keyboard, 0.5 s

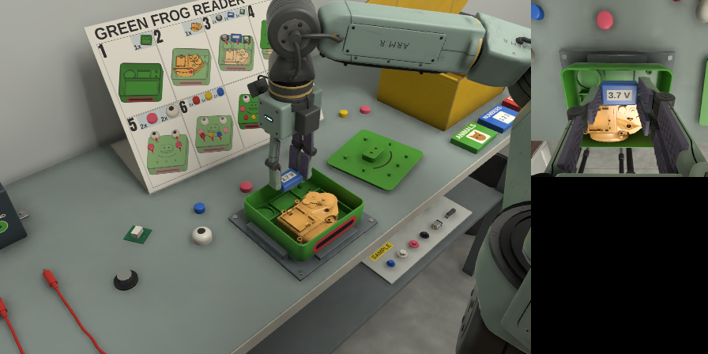R 33 473 587, 0 100 0, 75 0 66, 44. Camera 555, -1 64 77, 100 1 0

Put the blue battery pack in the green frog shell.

> a1 f18 w1 x12
